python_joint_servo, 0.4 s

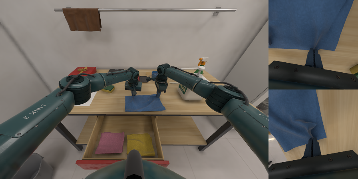R joints 78 20 -79 53 77 -89 -61, 607 -175 777, 0 0 -100, 100 4 0, 3. L joints 86 -2 -104 42 89 -67 39, 634 2 767, 24 -3 -97, 13 99 0, 2. Torso joints 277. Base. Head 0 38. Camera 115 0 1218, 79 0 -62, 0 -100 0
right.servo_j([1.366, 0.352, -1.379, 0.925, 1.348, -1.548, -1.058])
right.gripper.move(0.003)
left.servo_j([1.507, -0.039, -1.815, 0.728, 1.558, -1.169, 0.672])
left.gripper.move(0.002)
torso.move(0.277)
base.move(0.000, 0.000, 0.000)
head.move(-0.001, 0.663)

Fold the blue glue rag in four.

right.servo_j([1.378, 0.354, -1.374, 0.934, 1.351, -1.563, -1.053])
right.gripper.move(0.004)
left.servo_j([1.530, -0.017, -1.807, 0.777, 1.555, -1.187, 0.695])
left.gripper.move(0.003)
